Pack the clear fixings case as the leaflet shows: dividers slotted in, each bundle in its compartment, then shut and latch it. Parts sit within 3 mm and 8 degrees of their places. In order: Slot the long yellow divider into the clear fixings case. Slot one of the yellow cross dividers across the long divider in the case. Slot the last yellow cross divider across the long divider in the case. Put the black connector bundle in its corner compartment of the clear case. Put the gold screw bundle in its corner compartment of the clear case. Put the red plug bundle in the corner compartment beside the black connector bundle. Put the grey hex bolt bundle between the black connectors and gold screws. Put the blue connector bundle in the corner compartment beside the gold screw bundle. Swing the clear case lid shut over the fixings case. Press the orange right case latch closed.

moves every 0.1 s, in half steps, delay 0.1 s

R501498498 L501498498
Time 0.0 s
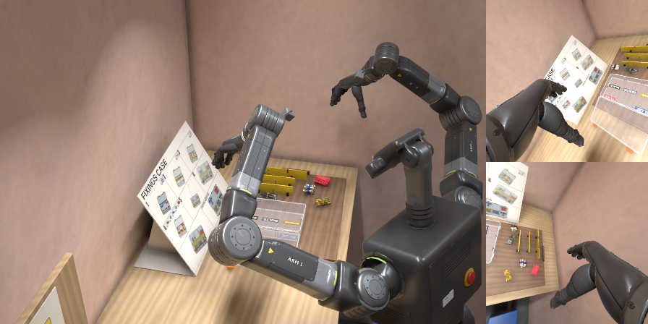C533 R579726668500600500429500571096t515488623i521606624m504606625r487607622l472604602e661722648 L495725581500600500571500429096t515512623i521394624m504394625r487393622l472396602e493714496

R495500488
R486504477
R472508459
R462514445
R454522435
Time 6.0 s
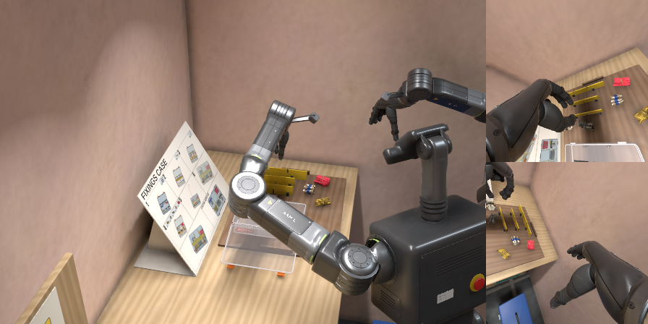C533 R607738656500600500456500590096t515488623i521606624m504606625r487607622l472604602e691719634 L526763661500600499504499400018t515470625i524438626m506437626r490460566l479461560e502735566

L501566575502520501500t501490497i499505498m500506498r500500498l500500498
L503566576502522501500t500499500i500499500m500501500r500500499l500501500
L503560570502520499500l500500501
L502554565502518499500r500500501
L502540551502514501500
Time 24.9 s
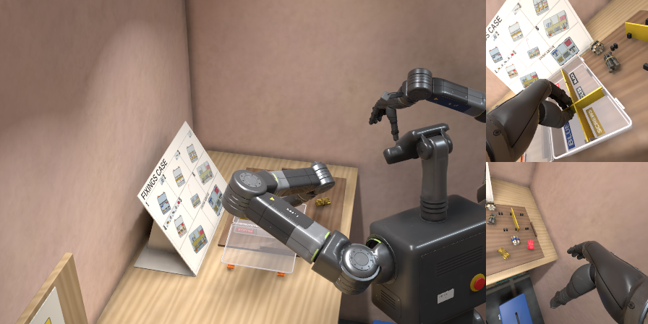C533 R607738656500600500456500590096t515488623i521606624m504606625r487607622l472604602e691719634 L525796615494600502597506478000t515461624i524447625m506446625r490457556l478458551e498727556

Lt500498500i500501500m500501500
Lt500501500i500499500m500499500
Li500499500m500499500
Lt500502500i500498500m500498500
Lt500503500i500497500m500497500
Lt500505500i500494500m500495500r500501501l500501501
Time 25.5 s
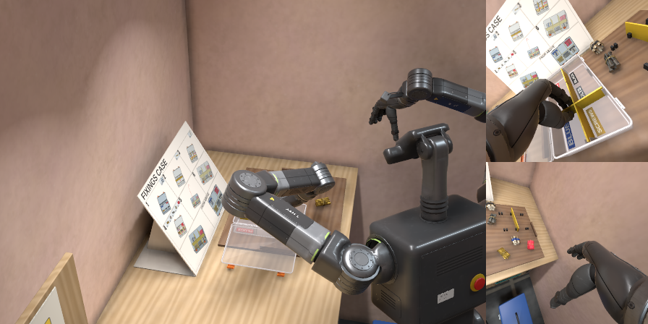C533 R607738656500600500456500590096t515488623i521606624m504606625r487607622l472604602e691719634 L525796615495600502597506478005t515464624i524444626m506444625r490457556l478458551e498727556

Lt500503500m500495500r500503503
Lt500502500r500502506l500501504
Ll501501503
Lt500501500r500500503l501501506
Lr500500502
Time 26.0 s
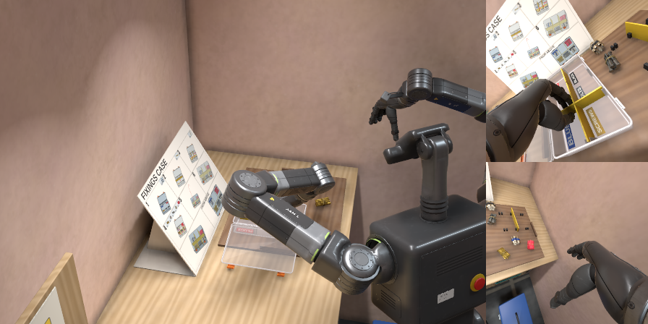C533 R607738656500600500456500590096t515488623i521606624m504606625r487607622l472604602e691719634 L525796615495600502597506478013t515467624i524439626m506439625r490460562l479460555e498727556

L500494500r500500502l500501504
L500476500r500500502l500500502
L500456500500502500500r500500502
L500440508500508500500r500500502e504468485
L499438518498516499500
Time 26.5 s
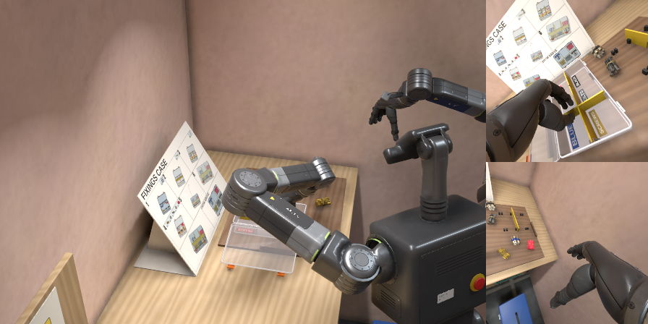C533 R607738656500600500456500590096t515488623i521606624m504606625r487607622l472604602e691719634 L525789616495600502597506476013t515467624i524439626m506439625r490460565l478461559e498723554

L496450534498526499500
L495470544500534500500
L494482548500536500500
L494488548500536500500
L494490548500538500500
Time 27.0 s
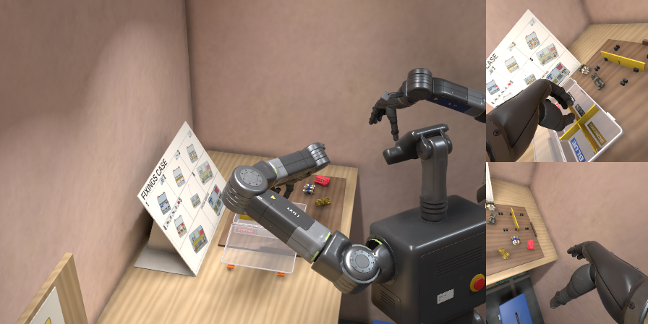C533 R607738656500600500456500590096t515488623i521606624m504606625r487607622l472604602e691719634 L523781628495600502586505449013t515467624i524439626m506439625r490460566l478461559e498721553

L496492549501538498500
L496494549501538498500e499508504
L494494550500538500500e501504504
L494496548500538500500
L496498549501538498500
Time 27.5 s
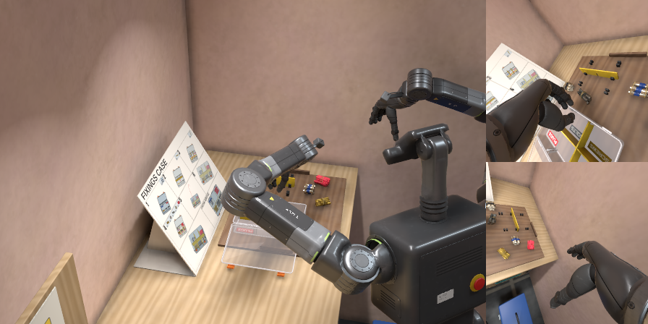C533 R607738656500600500456500590096t515488623i521606624m504606625r487607622l472604602e691719634 L522780641497600502564503423013t515467624i524439626m506439625r490460566l478461559e497724554

L496500549501538498500
L496502549500538500500
L496504549500538500500
L496504549501538498500
L496508549499538498500
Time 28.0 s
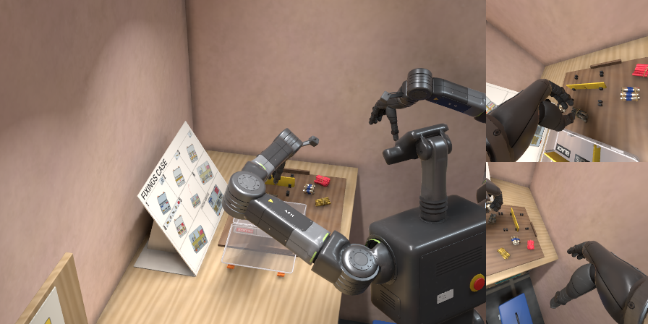C533 R607738656500600500456500590096t515488623i521606624m504606625r487607622l472604602e691719634 L521781655498600501533502406013t515467624i524439626m506439625r490460566l478461559e498729558

L496508549498538499500
L494510548500538500500e517522534
L496510549501538498500e520526537
L494510548500536500500
L495510546500536500500
